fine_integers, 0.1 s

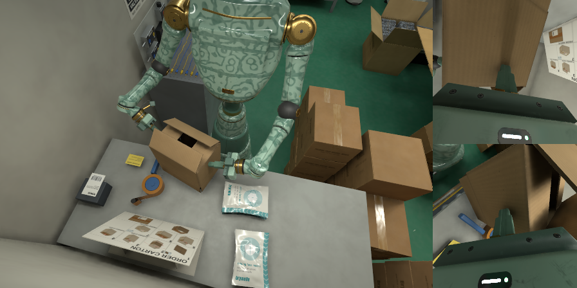R 386 -275 230, 20 69 -69, 21 66 72, 0. L 475 6 234, 4 -95 -30, 100 4 1, 0. Base. Camera 853 147 1148, -46 -14 -87, -26 97 -2
38559,-27494,23011,4149,27683,11824,0,47458,579,23418,13977,14430,-10149,0,0,0,0

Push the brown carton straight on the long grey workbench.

38671,-26967,22964,4082,27616,11991,500,47154,-44,23376,14022,14367,-10225,0,-6,-9,-2
